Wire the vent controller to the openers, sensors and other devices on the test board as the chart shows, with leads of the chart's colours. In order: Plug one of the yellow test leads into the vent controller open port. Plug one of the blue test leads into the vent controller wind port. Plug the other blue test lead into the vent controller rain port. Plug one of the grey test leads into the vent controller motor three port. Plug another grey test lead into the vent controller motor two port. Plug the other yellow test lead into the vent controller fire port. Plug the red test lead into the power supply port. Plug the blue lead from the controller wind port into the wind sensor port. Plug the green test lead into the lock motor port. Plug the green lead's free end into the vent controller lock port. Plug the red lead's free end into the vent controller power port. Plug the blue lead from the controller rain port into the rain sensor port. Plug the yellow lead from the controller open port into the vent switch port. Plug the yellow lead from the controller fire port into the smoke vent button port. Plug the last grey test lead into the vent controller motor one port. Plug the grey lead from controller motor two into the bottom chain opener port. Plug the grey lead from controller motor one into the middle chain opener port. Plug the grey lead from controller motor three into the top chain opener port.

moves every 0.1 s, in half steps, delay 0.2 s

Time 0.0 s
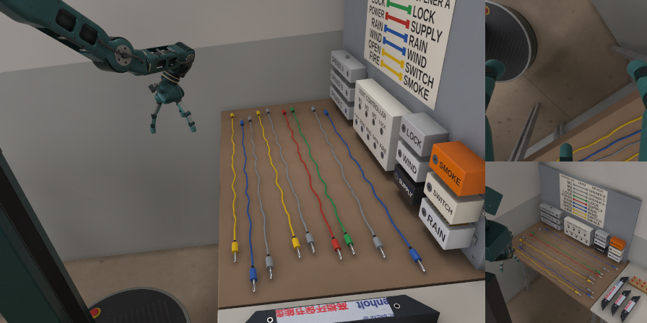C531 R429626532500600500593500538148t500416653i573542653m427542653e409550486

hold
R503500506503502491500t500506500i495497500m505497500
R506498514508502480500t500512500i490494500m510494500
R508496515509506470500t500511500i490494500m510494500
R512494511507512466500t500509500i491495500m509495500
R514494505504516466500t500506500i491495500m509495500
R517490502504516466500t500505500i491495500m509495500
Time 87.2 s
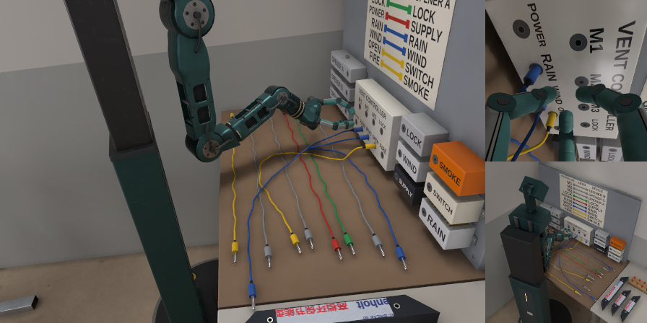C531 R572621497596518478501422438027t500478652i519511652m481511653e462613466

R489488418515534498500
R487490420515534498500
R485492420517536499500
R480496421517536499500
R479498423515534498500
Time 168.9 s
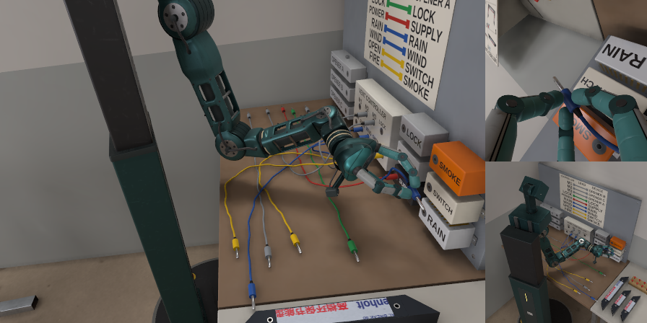C531 R572609389570529435566508574013t500488650i514508651m487508652e484611462

R500502514522496468500
R499502513522496468500
R499500513522496468500
R498500514524496468500
R496498513524498468500
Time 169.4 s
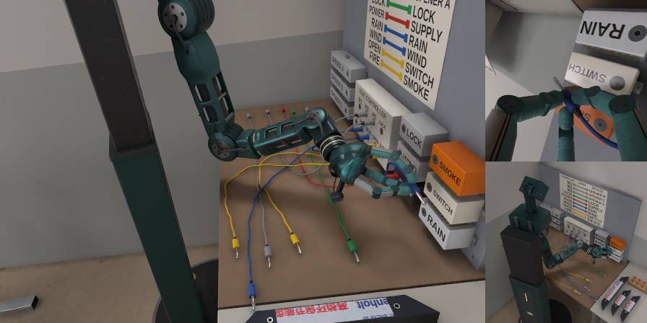C531 R573609393580518442560475576013t500488650i514508651m487508652e479612464

R495498512523498469500
R495498512523498469500
R495498512524500471500
R492498512526500469500
R492498509526500469500
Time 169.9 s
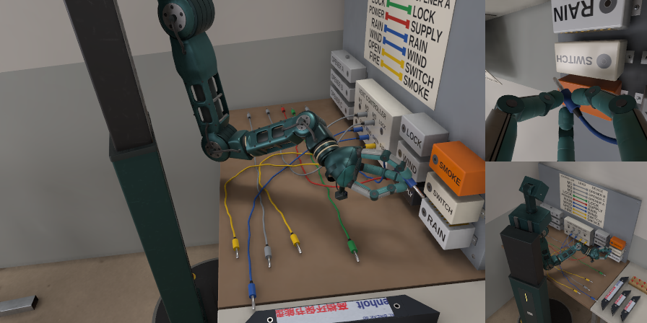C531 R572609397584506447547444568013t500488650i514508651m487508652e474613465

R490498507526502472500
R489498509526502472500
R489498509527502471500
R488498508527502471500
R487498505527504474500
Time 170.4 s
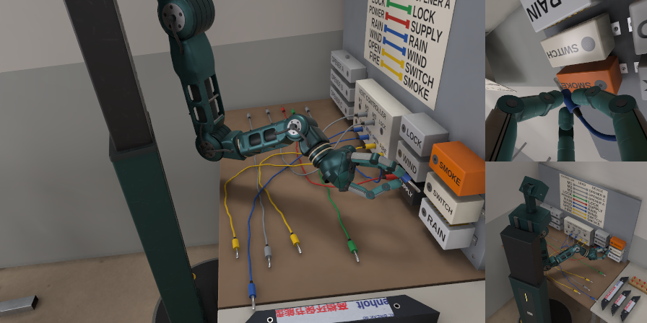C531 R570608399584496446529419551013t500488650i514508651m487508652e469613467

R487498505527504474500
R486500506527504474500
R486500506527504474500
R485500505530504473500
R485502505530506473500
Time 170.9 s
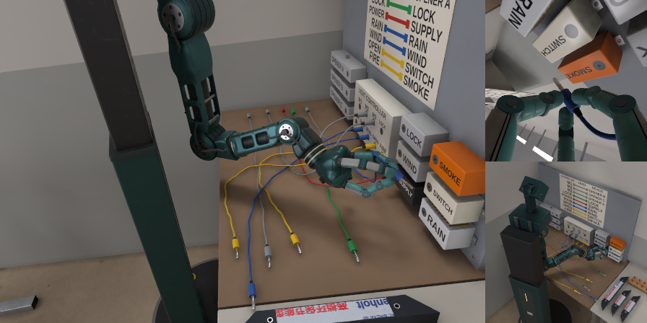C531 R566607401580490441508404528013t500488650i514508651m487508652e465614469

R486504503529506475500
R487502505529506475500
R485502505530504476500
R485504505530504476500
R486506503530506476500
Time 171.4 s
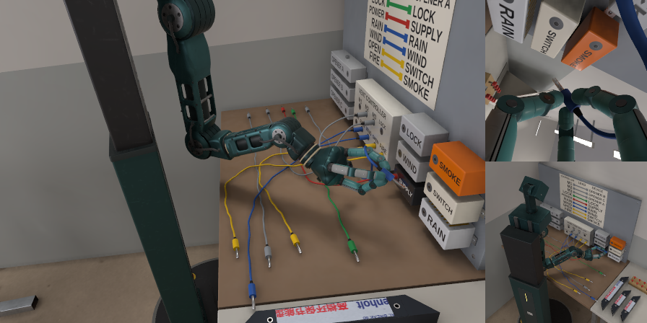C531 R563608402574488434486401502013t500488650i514508651m487508652e461613471

R487506505530506476500
R486506506532506478500
R486506506532506478500
R488506508532506478500
R488508508532506478500
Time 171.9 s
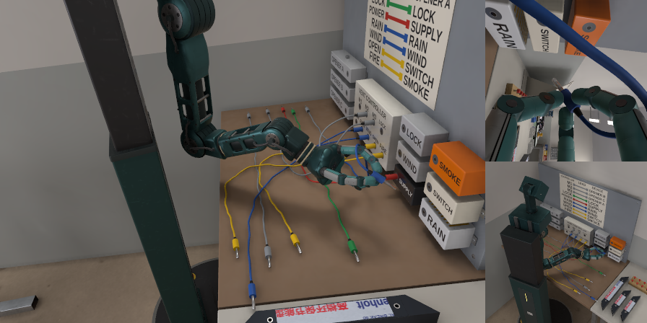C531 R559610403568493427465409476013t500488650i514508651m487508652e458613473

R489508509533506479500
R492506509533506479500
R492506509532506481500
R492508509529504481500
R495506509519502488500
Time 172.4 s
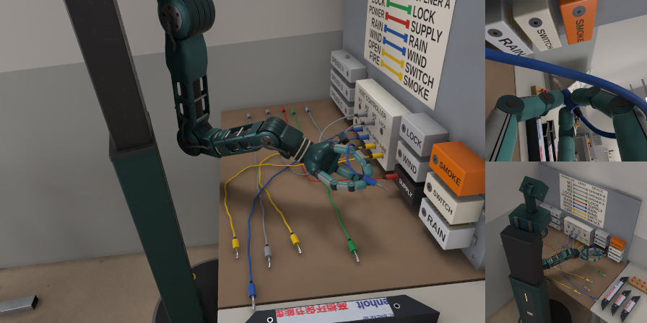C531 R556612405563502423447429454013t500488650i514508651m487508652e455613475

hold
R500500500
hold
hold
R497502506514502491500
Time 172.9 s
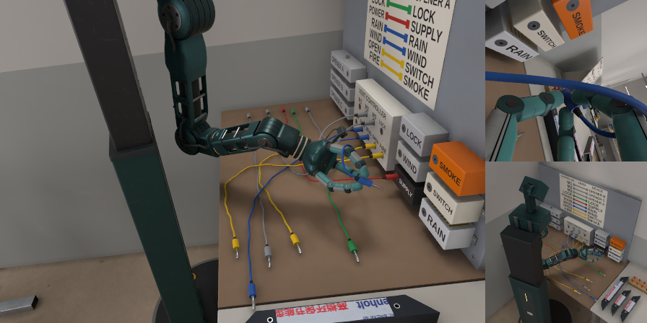C531 R554613406562508422440441446013t500488650i514508651m487508652e454612477

R496506513526504484500
R496508516535504480500
R498508517535504480500
R498508517535504480500
R499508518535502483500
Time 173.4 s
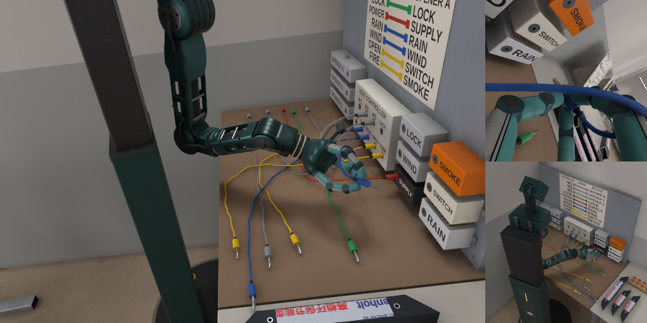C531 R554614408561514422434456439013t500488650i514508651m487508652e453612477

R501506520535502483500
R502506524535502483500
R505504527536500482500
R507504528536500482500
R509502528535498483500
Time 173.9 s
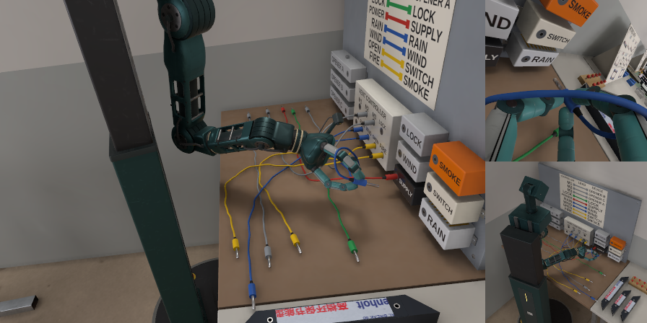C531 R554617413563529427427487432013t500488650i514508651m487508652e451612479

R512500531535498483500
R514498532535498483500
R515498536536496485500
R517494538536494485500
R520492540535492486500
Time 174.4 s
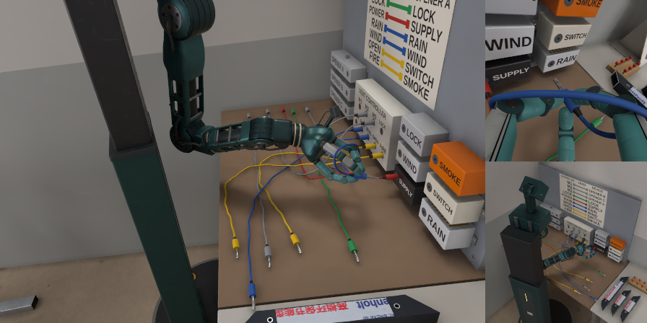C531 R557618421568540439429521433013t500488650i514508651m487508652e450611479

R523492543535490486500
R530492544532490486500
R540498540521488492500
R548506534507486498500
R545508525500488500500
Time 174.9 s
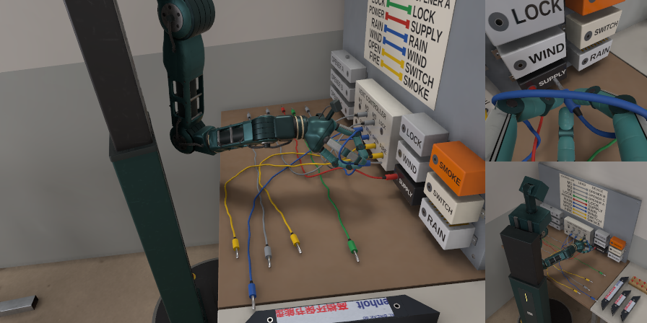C531 R562616433578547458437550440013t500488650i514508651m487508652e450612477

R533504517500492500500
R519502509500494500500
hold
hold
hold
